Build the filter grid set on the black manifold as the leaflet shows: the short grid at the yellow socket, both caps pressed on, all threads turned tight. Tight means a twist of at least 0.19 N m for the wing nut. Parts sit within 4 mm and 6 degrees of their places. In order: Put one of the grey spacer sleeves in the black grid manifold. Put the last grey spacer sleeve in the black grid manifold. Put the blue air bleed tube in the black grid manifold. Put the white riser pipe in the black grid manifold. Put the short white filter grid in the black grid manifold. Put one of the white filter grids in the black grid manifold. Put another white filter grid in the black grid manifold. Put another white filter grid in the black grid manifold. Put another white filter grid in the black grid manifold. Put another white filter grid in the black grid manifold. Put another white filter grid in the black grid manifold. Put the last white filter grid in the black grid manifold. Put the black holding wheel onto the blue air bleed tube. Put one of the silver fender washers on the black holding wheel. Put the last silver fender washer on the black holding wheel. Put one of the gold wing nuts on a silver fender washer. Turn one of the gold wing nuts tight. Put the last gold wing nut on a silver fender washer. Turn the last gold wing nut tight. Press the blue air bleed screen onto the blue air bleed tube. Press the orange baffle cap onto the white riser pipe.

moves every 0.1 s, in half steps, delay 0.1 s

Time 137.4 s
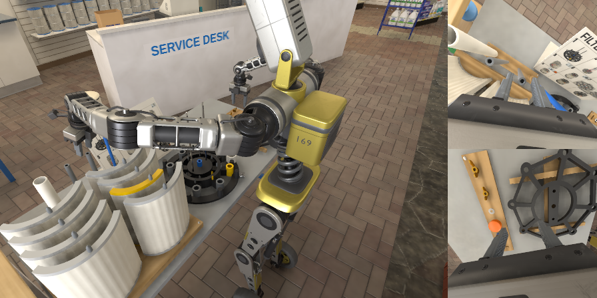C540 R526687578500600499584499446060e583598548 L375647430472596509528500596038e443588376

R507532520501510502500
R504520512502506499500
hold
R500500500500500500500
hold
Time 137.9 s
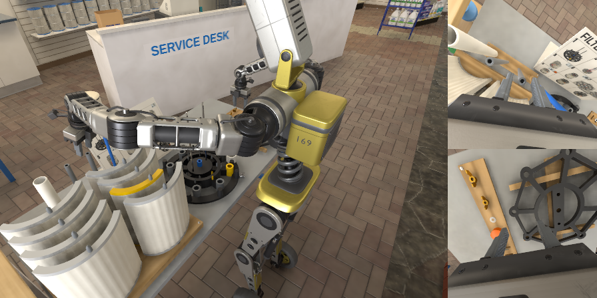C540 R527692582501600500580500441060e580602548 L375647430472596509528500596038e443588376

hold
L498516501
L498532501
L500544503498502501500
L498546504
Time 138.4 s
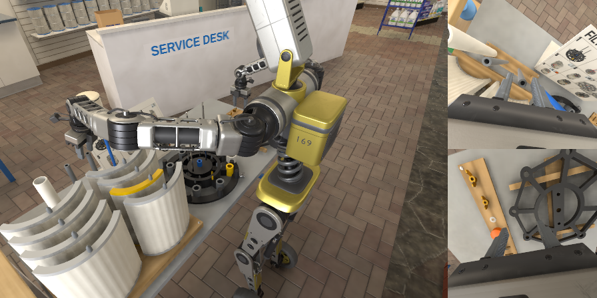C540 R527692582500600500580500441060e581602548 L375652430472596509528500596038e443589377

L500542503500500500500
L500530500
L500516500
hold
hold
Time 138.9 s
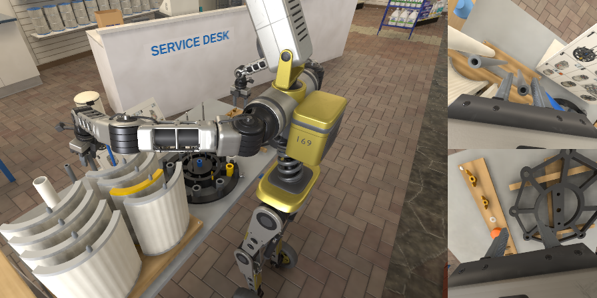C540 R527692582500600500580500441060e581602548 L375660430472596508529500596038e442593378

L500498500500500500462
hold
L500500500
hold
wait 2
L500474500
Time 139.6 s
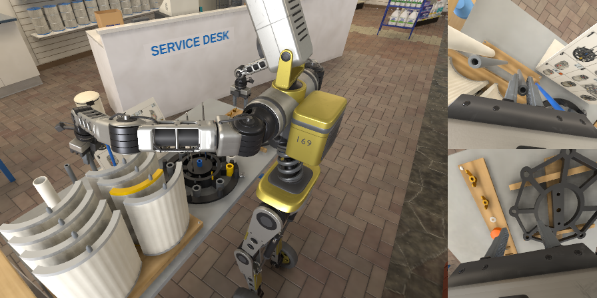C540 R527692582500600500580500441060e581602548 L375660430472596508529500596016e442593378

L500446500
L500424500
L504416502
L515426504500504500500e509460486
L529440506500506500500
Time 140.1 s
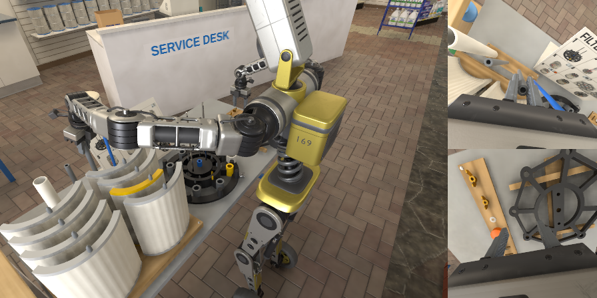C540 R527692582500600500580500441060e581602548 L375648430472596508529500596016e443587377

L543442508500510500500
L556440511500512500500
L562436516500514500500
L564432522500516500500
L566430528502516499500
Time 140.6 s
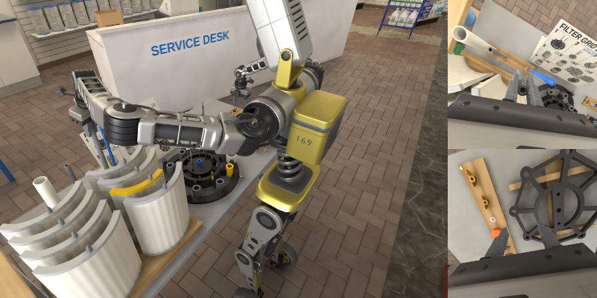C540 R527692582500600500580500441060e580602548 L388628433472595511538501592016e446579369

L567428532500516497500
L572424539499518498500
L575420544500520500500
L575420544500518500500e514458519
L571426542500518500500e515458524
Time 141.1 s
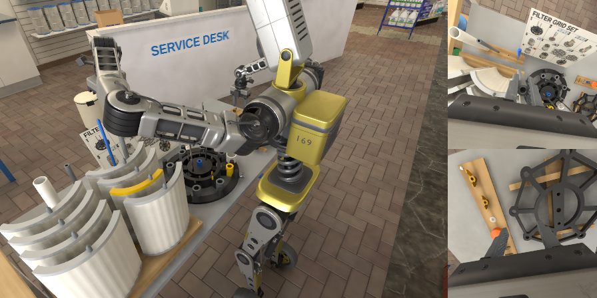C540 R527692582500600500580500441060e580602548 L407607442475596515553500585016e449570369

L568432537500518500500e514464522
L567434532500516500500
L573430530500516500500
L578428531502518499500
L584426532502520499500
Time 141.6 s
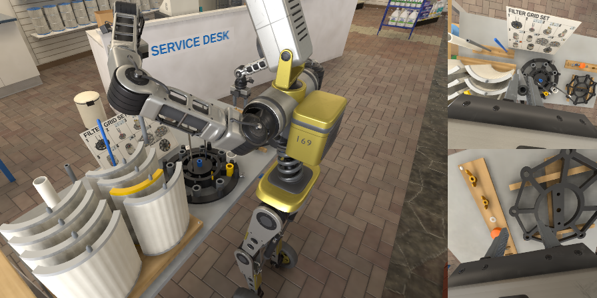C540 R527692582500600500580500441060e580602548 L427588452477596519566501575016e453560375

L588426531500520500500
L593430530500520500500
L594436532500520500500
L587452532500520500500e531464534
L576472531500518500500e526472528
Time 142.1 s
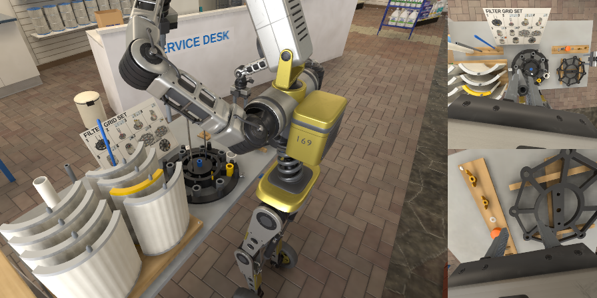C540 R527692582500600500580500441060e580602548 L449570460481596523578500562016e460549384

L554488525500512500500
L535500516500508500500
L516504508
L504502502
hold
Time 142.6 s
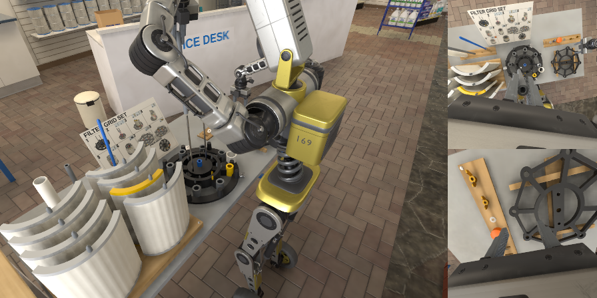C540 R527692582500600500580500441060e580602548 L465565467484596525585501552016e464545389

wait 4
L500500503
L500500507
L498498511
L496498511
L497500510502500499500
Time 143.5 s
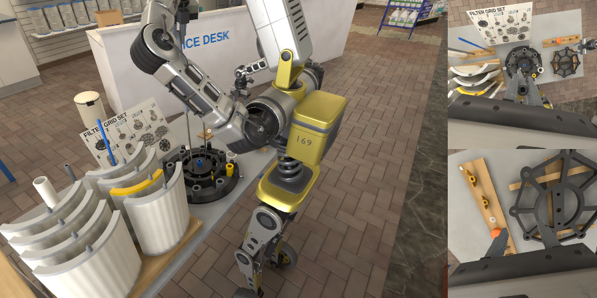C540 R527692582500600500580500441060e580602548 L465564468484596525585501552016e465545391

L497500510
L498500511
L498500511
L499502508
L498506504
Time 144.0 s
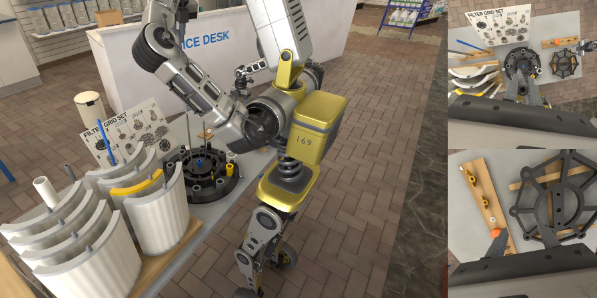C540 R527692582500600500580500441060e580602548 L464565471485596525585500552016e465545393

L500510500
L499510498
L499510498499500498500
L500510500
L501510502
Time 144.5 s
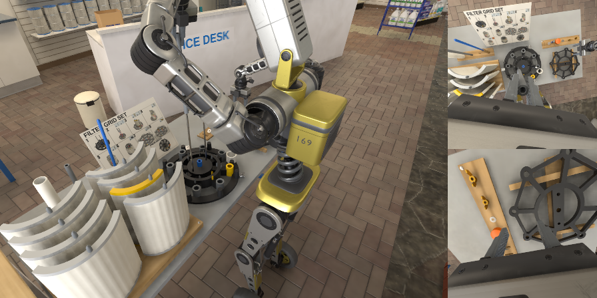C540 R527692582500600500580500441060e580602548 L464567471485596525585500552016e464546393

L502510499
L502506499
L500502500
hold
hold
L500526500
